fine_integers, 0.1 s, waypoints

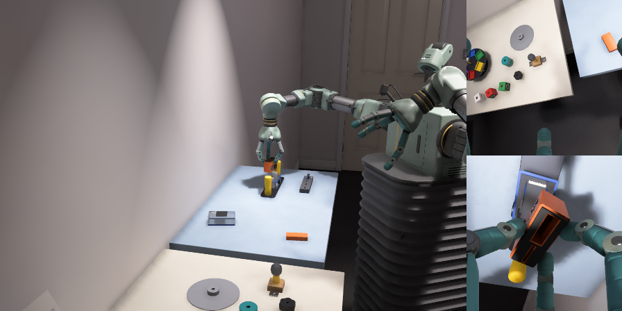R 460 -437 926, 1 -1 -100, 71 -70 2, 36, tips 0 -29 146, 20 13 145, -20 13 145. L 412 246 1177, 74 -23 -63, -31 -95 -2, 142, tips 0 82 147, 71 -41 147, -71 -41 147. Base. Camera 1034 1256 1483, -23 -93 -29, -97 24 -1
45991,-43741,92609,28854,12029,63,3561,0,-2866,14648,2034,1346,14522,-2029,1348,14529,41159,24553,117684,27018,-4393,12862,14210,0,8201,14657,7110,-4105,14652,-7109,-4104,14653,0,0,0

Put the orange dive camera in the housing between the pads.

45028,-43572,91967,27365,15597,-147,2171,0,-2166,14411,1729,970,14360,-1697,978,14373,41205,24548,117673,27006,-4397,12884,14210,0,8202,14656,7110,-4105,14652,-7111,-4105,14652,-29,17,13
